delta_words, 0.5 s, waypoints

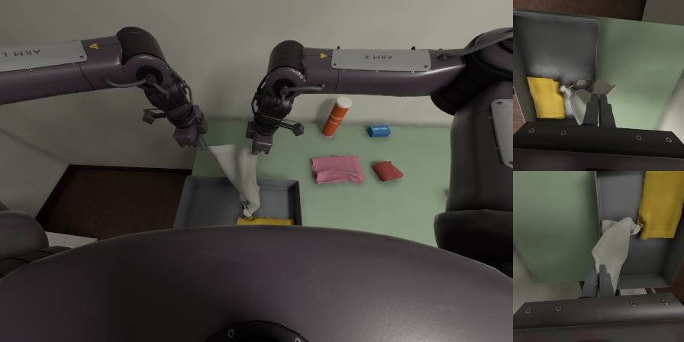R -2 466 323, -21 98 5, -6 4 -100, 3. L -173 455 332, 11 99 3, 5 -4 100, 2. Base. Head 0 62. Camera 773, 0 89 47, 100 0 0

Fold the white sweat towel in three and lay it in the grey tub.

R right 42 away 23 cw 2 close 3 L right 43 away 26 cw 1 close 2 B478530511
